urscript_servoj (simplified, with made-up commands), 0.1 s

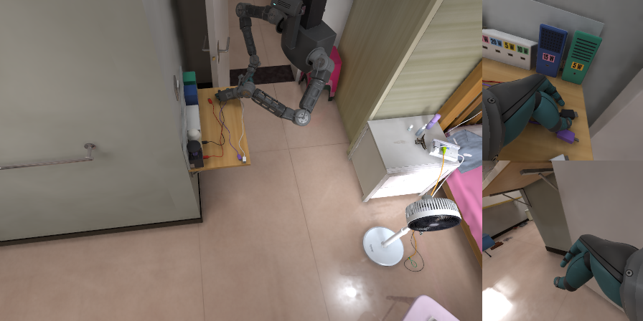R joints 34 71 -101 128 -49 -32 160, 301 -121 546, 6 74 -67, 100 -8 0, 14, tips 15 27 124, 15 68 126, 6 43 74, -10 40 66. L joints 46 30 -43 104 49 -58 69, 600 6 814, 1 -74 -67, -100 -2 0, 17, tips 15 -24 124, 15 -70 126, 6 -43 74, -10 -41 66. Torso joints 113. Base. Camera 1180 1245 2357, -26 -43 -87, -87 49 1
right: servoj([0.5933, 1.2347, -1.7556, 2.2342, -0.8619, -0.5634, 2.7955])
right: rq_move(218)
right: set_thumb([0.015, 0.027, 0.124])
right: set_index([0.015, 0.068, 0.126])
right: set_middle([0.006, 0.043, 0.074])
right: set_ring([-0.010, 0.040, 0.066])
left: servoj([0.8069, 0.5281, -0.7580, 1.8163, 0.8535, -1.0059, 1.2007])
left: rq_move(209)
left: set_thumb([0.015, -0.024, 0.124])
left: set_index([0.015, -0.070, 0.126])
left: set_middle([0.006, -0.043, 0.074])
left: set_ring([-0.010, -0.041, 0.066])
set_torso([0.113])
set_base([0.000, 0.000, 0.0000])

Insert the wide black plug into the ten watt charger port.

right: set_thumb([0.016, 0.026, 0.124])
right: set_middle([0.006, 0.044, 0.074])
left: rq_move(227)
left: set_thumb([0.015, -0.027, 0.124])
left: set_index([0.016, -0.063, 0.125])
left: set_middle([0.006, -0.043, 0.073])
